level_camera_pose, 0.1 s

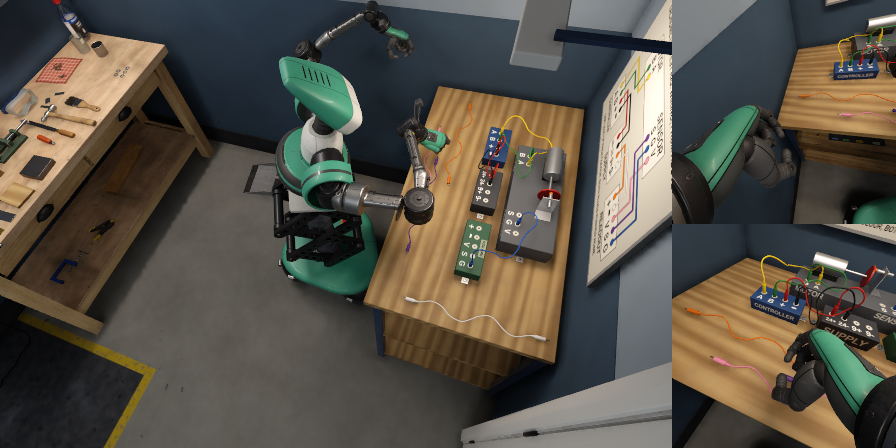R 252 1259 1070, 9 90 43, 95 5 -30, 10, tips 18 29 107, 17 65 108, 6 44 74, -10 40 66, -22 39 59. L 141 1118 1406, 4 94 -34, -98 -3 -19, 9, tips 17 -30 107, 18 -64 108, 6 -43 75, -10 -40 66, -22 -39 60. Base. Camera 1347, -10 86 50, 99 11 0
R563815517509590543595505470010t500500500i500500500m500500500r500500500l500500500 L535780601504594466402497481009t500500500i500500500m500500500r500500500l500500500 B500500500

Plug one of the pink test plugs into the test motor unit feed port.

R564819530511589544594504467010t500500501r500500499l501500500 L535780601504594467402497481009r500500499l501500500
